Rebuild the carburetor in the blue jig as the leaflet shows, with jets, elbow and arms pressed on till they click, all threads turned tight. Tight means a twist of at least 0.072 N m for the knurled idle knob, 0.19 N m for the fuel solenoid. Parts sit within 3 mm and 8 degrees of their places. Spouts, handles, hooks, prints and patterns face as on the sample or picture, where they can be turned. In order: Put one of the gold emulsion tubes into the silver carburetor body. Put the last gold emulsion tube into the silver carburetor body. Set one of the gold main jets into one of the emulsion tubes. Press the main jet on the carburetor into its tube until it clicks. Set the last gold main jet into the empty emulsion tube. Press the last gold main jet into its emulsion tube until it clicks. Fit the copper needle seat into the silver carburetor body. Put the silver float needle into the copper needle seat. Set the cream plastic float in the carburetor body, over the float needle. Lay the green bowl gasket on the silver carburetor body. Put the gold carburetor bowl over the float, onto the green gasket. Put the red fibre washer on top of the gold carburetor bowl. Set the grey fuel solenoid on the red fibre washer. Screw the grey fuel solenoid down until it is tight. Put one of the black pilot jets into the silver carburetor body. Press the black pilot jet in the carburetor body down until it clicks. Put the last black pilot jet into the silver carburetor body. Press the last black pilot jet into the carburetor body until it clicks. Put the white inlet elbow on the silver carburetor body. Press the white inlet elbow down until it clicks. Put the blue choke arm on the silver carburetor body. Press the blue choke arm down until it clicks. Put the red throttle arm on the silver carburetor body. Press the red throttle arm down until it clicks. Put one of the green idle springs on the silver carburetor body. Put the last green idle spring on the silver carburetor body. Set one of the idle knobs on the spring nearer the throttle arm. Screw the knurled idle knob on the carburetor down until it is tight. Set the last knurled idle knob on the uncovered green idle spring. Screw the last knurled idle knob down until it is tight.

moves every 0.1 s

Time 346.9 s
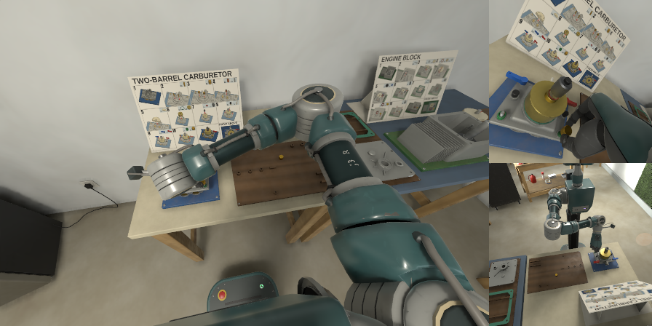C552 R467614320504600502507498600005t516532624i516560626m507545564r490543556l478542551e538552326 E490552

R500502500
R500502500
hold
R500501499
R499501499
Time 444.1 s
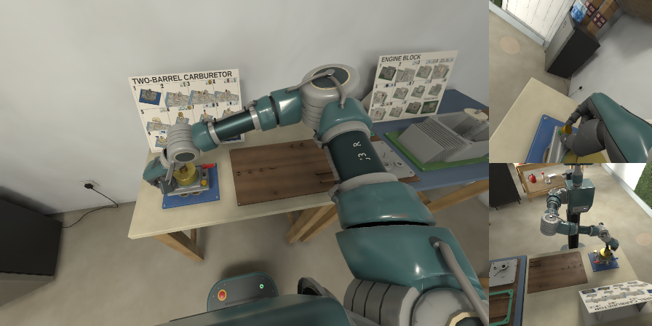C552 R439616315499600502400499502004t515533625i516560626m507545569r490541562l479540556e541543325 E490552

Rt501496499i499503499
Rt501495500i499504500
Rt498496500i501503500
Rt492499500i506501500
Rt487503500i511497500
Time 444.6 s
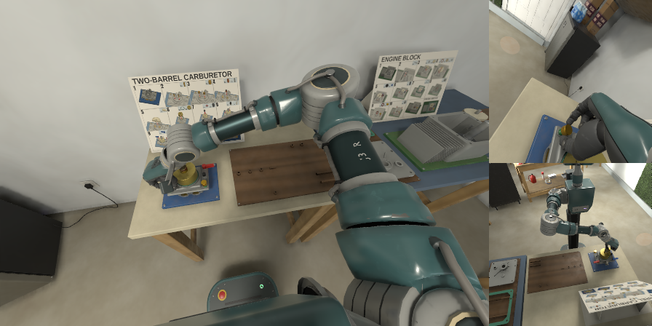C552 R439616315499600502400499502011t514528624i517564626m507545569r490541562l479540556e541543325 E490552

Rt488506500i512495500
Rt494507500i507494500
Rt501509500i500492499
Rt506510499i495490498
Rt508510499i495490497
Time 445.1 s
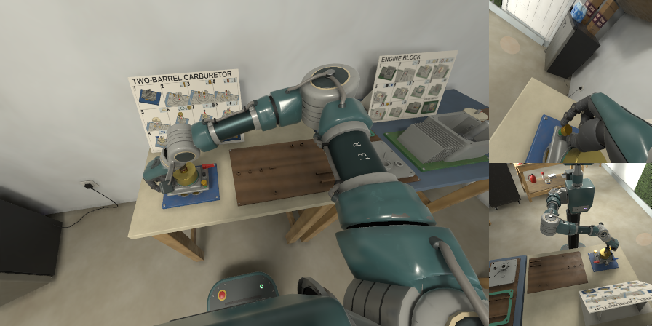C552 R439616315499600502400499502000t504538625i527556626m507545569r490541562l479540556e541543325 E490552

Rt508506499i496493498
Rt508505499
Rt509505498i496494497
Ri495494497
Rt509507497i495493496
